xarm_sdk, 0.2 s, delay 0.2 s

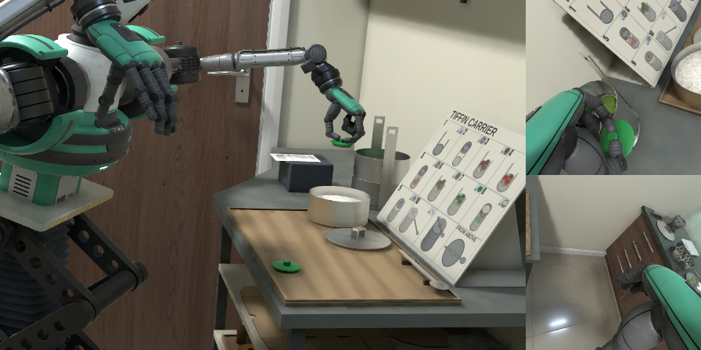R 327 -335 311, -1 0 -100, 98 -18 -1, 96, tips 15 -12 123, 21 106 124, 4 106 125, -13 107 122, -28 104 102. L 458 561 139, -3 -13 -99, -99 12 2, 2, tips 18 -34 106, 20 -57 108, 7 -45 62, -10 -43 56, -22 -42 51. Base. Camera 838 -1458 535, -26 94 -23, 95 29 8
right.set_servo_cartesian([327.0, -334.7, 311.1, -179.3, -0.1, 79.6])
right.set_gripper_position(850)
right.move_thumb(15.0, -12.1, 123.1)
right.move_index(21.1, 105.7, 124.2)
right.move_middle(4.0, 106.3, 125.3)
right.move_ring(-12.5, 106.7, 121.6)
right.move_little(-28.1, 104.4, 102.2)
left.set_servo_cartesian([458.1, 561.5, 139.1, 178.9, -7.5, -96.8])
left.set_gripper_position(21)
left.move_thumb(18.4, -33.6, 106.2)
left.move_index(19.8, -57.3, 107.8)
left.move_middle(6.7, -44.7, 62.4)
left.move_ring(-10.5, -42.7, 55.8)
left.move_little(-21.7, -41.8, 51.0)
base.move(0.0, 0.0, 0.0)

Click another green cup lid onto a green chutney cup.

right.set_servo_cartesian([327.0, -334.8, 311.2, -179.3, -0.1, 79.6])
right.move_index(21.1, 105.6, 124.3)
right.move_ring(-12.6, 106.7, 121.6)
left.set_servo_cartesian([496.1, 562.7, 140.7, 180.5, -7.2, -97.0])
left.set_gripper_position(0)
left.move_thumb(18.7, -37.0, 104.7)
left.move_index(20.5, -49.5, 103.1)
left.move_middle(6.7, -44.7, 62.5)
left.move_ring(-10.7, -43.0, 55.3)
left.move_little(-21.2, -41.7, 51.1)
